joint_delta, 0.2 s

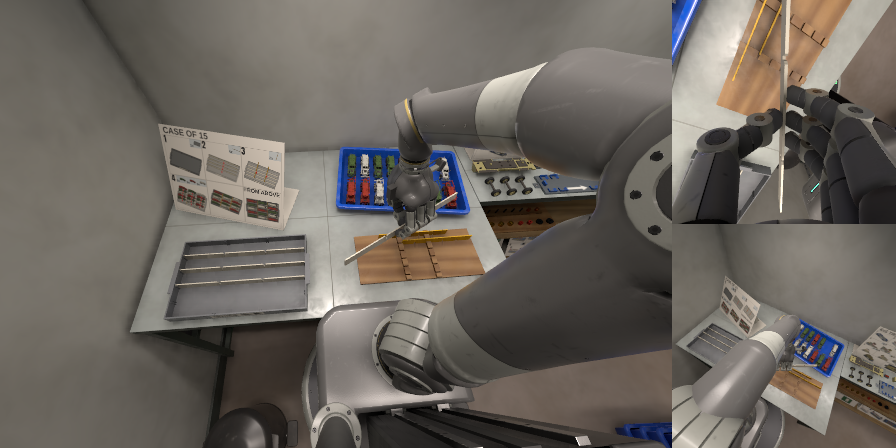R joints -56 -10 -58 132 -37 76 140, 355 -60 213, -17 -10 -98, -87 -44 19, 0, tips 0 -12 176, 30 9 178, 0 9 178, -30 10 178. Torso joints 695. Base. Head -5 57. Camera 9 151 770, 54 -4 -84, -8 -100 0

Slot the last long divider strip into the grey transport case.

R467488551438466584383501t500508497i500495498m500496498r500496499 B500500500
